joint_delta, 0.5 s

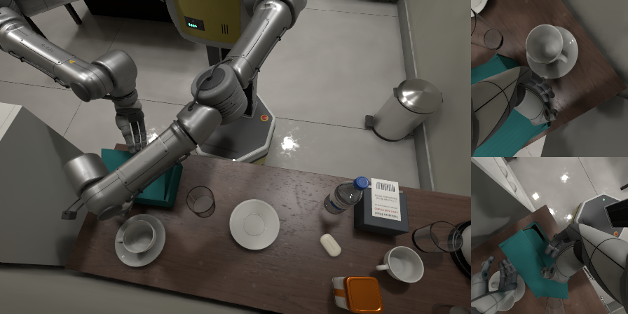R joints 90 52 -81 111 -100 77 49, 579 -84 142, 73 32 -61, -48 -40 -78, 30, tips 15 28 134, 25 74 135, 7 74 135, -11 74 131. L joints 93 12 -95 33 -67 72 -47, 748 -117 72, 12 -68 -72, 7 -72 69, 26, tips 15 -29 134, 25 -72 135, 7 -71 135, -12 -72 131. Torso joints 642. Base. Camera 808 317 801, -39 -15 -91, -29 96 -3

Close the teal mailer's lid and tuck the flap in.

R431524533452585442532501t500500500i500502501m500500500r501500500 L500501500505500499509499r500500500 B500500500
